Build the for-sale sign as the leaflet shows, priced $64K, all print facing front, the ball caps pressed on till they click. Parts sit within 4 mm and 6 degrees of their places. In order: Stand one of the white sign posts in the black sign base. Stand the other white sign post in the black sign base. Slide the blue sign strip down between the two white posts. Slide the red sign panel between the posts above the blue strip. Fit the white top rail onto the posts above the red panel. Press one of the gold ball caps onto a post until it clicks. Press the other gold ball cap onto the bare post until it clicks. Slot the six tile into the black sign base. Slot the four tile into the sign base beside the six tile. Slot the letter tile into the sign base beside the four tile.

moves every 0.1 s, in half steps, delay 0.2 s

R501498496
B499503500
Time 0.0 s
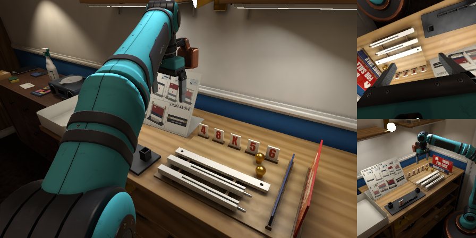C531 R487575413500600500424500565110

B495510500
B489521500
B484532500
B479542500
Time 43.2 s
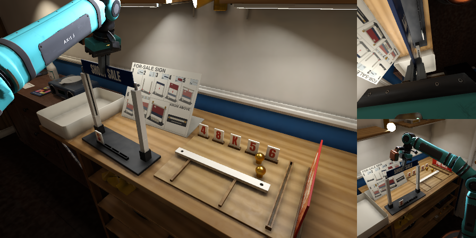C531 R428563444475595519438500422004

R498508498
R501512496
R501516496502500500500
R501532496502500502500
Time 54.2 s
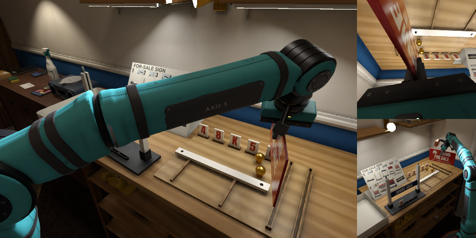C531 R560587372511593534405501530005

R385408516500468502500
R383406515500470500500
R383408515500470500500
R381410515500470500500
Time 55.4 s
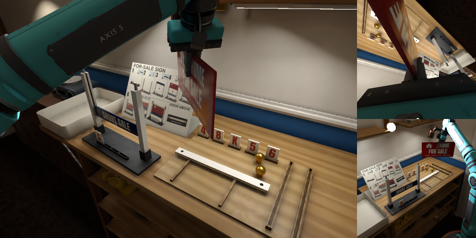C531 R502544384492594534403500476005

R385474585500470502500
R388482591500472502500
R389488594502472500500
R389492596502474500500
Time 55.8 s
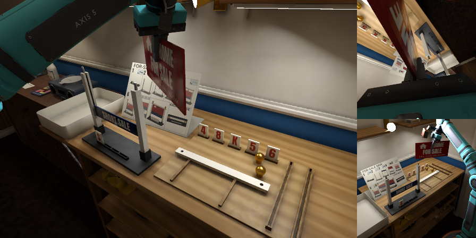C531 R481538397486594532409500459005

R391494596502474502500
R391494598500474502500
R393494598500472502500
R391494598500472500500
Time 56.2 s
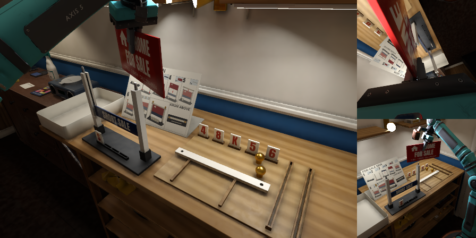C531 R463537412481594530416501445005

R391494596502474500500
R393496594502474502500
R398498591502474502500
R405502584500476502500
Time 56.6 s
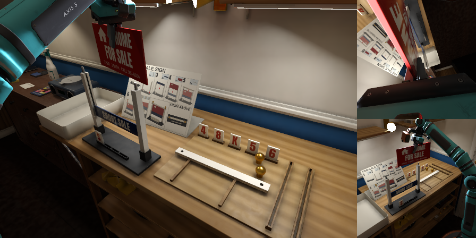C531 R445536429477594526426500433005

R430514562500484500500
R457526537500490500500
R483526515
R495516503
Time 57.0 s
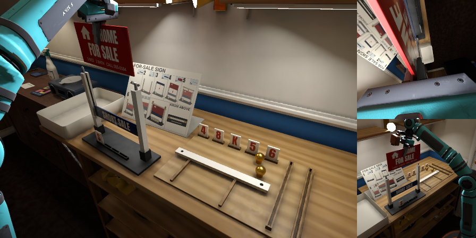C531 R429537443473594522436500423005

hold
hold
hold
hold
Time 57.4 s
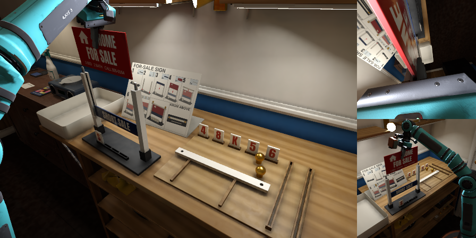C531 R426540446472594522438500422005

hold
R501498496
R503498494
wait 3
R501508496
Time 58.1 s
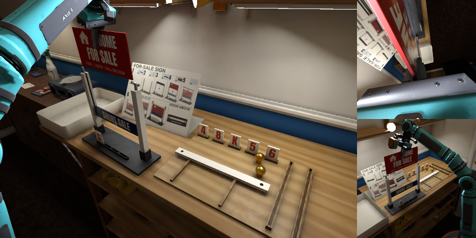C531 R427541445472594522438500422005

R499520496
R499532496498500498500
R501534496
R500528498
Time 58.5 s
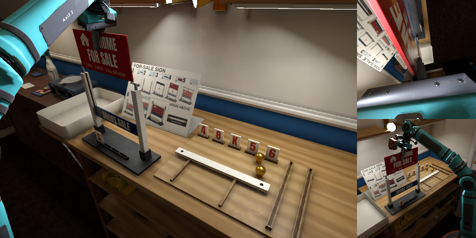C531 R427543445472594522438500422005

R501518496
R498510498
R496504499
R496506499
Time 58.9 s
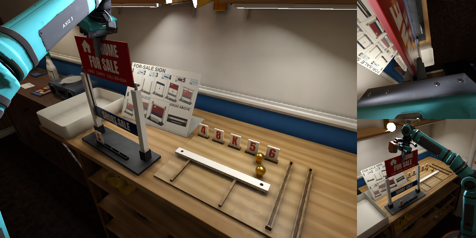C531 R427548445473594521438500422005

R498506498
R501512494
R503516494502500502500
R503528494
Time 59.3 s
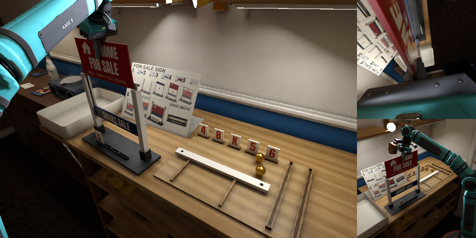C531 R426550446473594521438500422005

R503542496502500502500
R501560496
R501576496
R501586496
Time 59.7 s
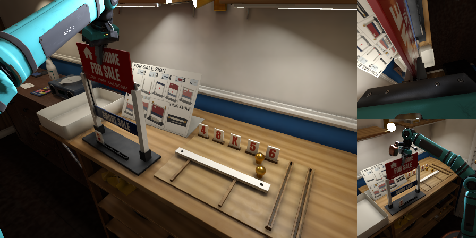C531 R427556445472594522438500422005

R501590496
R501588496
R501582496
R501568496
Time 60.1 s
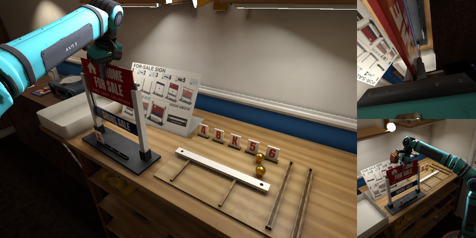C531 R427571445472593522438500422005

R500552498
R500538498
R499528496
R499516496
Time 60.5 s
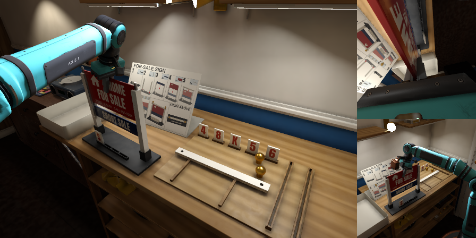C531 R427582445472594522438500422005

hold
hold
hold
hold
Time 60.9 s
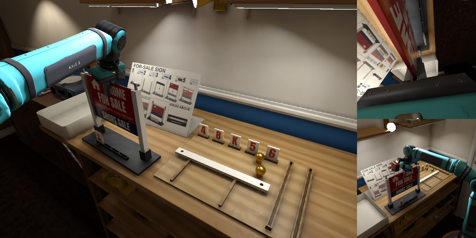C531 R427585445472593522438500422005

R500500498500500500540
R500500498500500500540
R500500498500500500540
R500498498500500500530
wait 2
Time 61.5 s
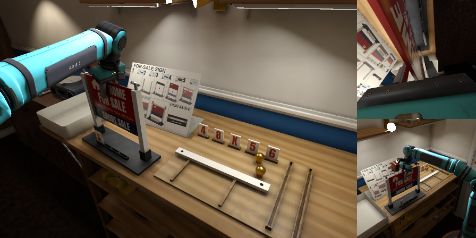C531 R427586445472593522438500422046

R499484496
R499462496
R498434498
R500410498
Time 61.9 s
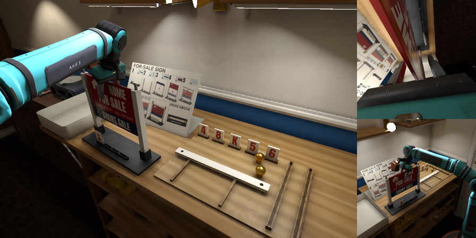C531 R427585445472593522438500422058

R503404482
R512412455
R521434420
R530460392500498500500
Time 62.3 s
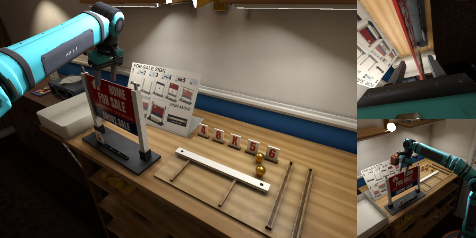C531 R427571444472593522438500422058

R537482375
R547496368
R554504372500498500500
R564510375
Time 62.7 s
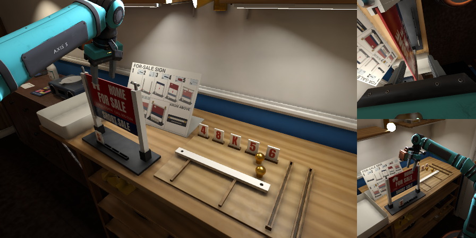C531 R432564427472593522438500421058

R574518385498498498500
R583524393498498498500
R594534407498496498500
R602544421
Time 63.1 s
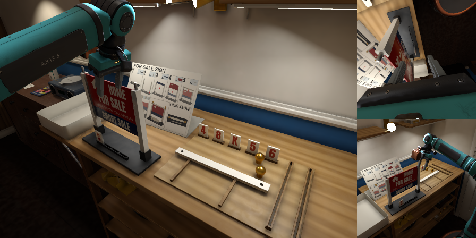C531 R444566406472593522439500421058

R611552439
R616558454
R619562471498498498500
R621566486
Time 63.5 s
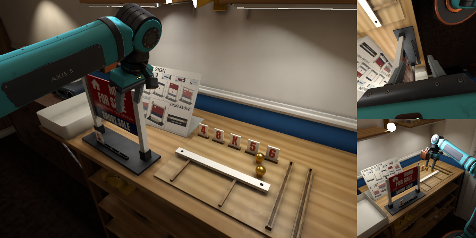C531 R461574393471593522440500420058

R618570497
R618572509
R617572515
R614570521498498498500
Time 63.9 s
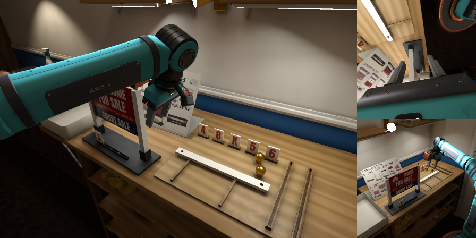C531 R481585391472594521441500419058

R614570521
R612570523
R612572523
R610574522
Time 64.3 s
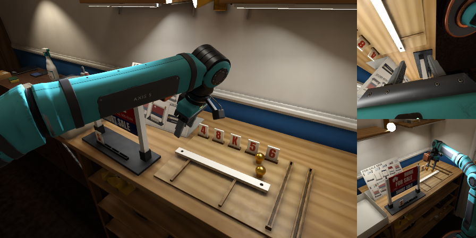C531 R501597395472594520442500419058

R602578521
R590586517
R571594513
R551602509500498500500
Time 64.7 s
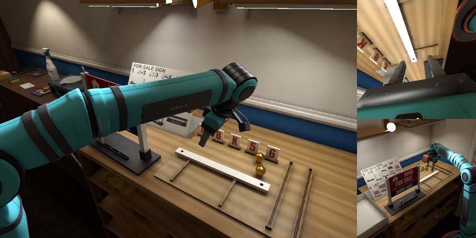C531 R520611398472594520442500419058

R531596506
R516578503
R506552501500500498500
hold
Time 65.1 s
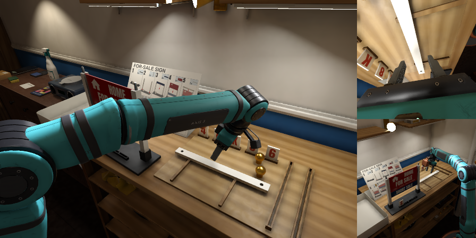C531 R529628400471594520443500418058

hold
hold
hold
hold
R496498501
